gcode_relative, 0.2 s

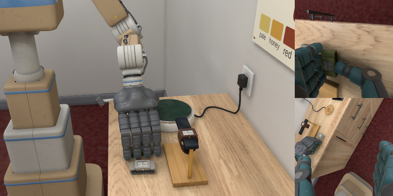R 643 19 302, 22 58 -79, 47 -77 -43, 156, tips 0 -96 181, 43 93 184, 14 93 184, -14 93 184, -43 93 184. L 522 434 8, 40 4 -92, -91 -6 -40, 26, tips 0 -8 167, 43 -60 184, 14 -60 184, -14 -60 184, -43 -60 184. Camera 1292 388 568, -88 8 -46, 10 99 -2

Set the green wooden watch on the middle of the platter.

T2 G91 G1 X0.0 Y0.0 Z0.0 A0.0 B0.0 C0.0 S10.9
